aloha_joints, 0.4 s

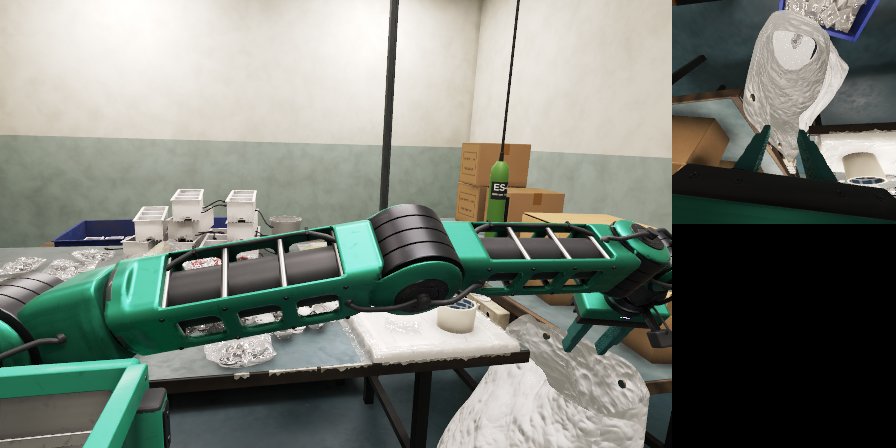R joints 99 74 36 30 -3 68 -70, 400 -960 816, 57 -19 -80, 31 95 0, 50. Camera -236 -325 1197, 96 -20 -20, -20 -98 3
[1.736, 1.293, 0.629, 0.520, -0.058, 1.184, -1.230, 0.39]

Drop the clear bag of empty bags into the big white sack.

[1.609, 1.358, 0.515, 0.193, 0.003, 1.423, -1.225, 0.39]
